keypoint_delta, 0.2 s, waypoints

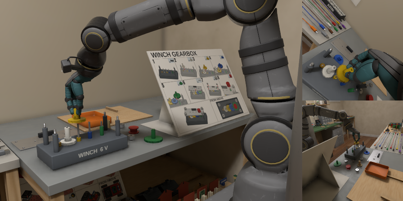R -193 168 687, 0 100 0, -66 0 75, 5, tips 13 31 104, 21 50 105, 5 48 105. Base. Camera 290, 0 20 98, 100 1 0

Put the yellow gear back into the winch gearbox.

R501501500496501504503501496t501505498i499497499m501499499 B500500500
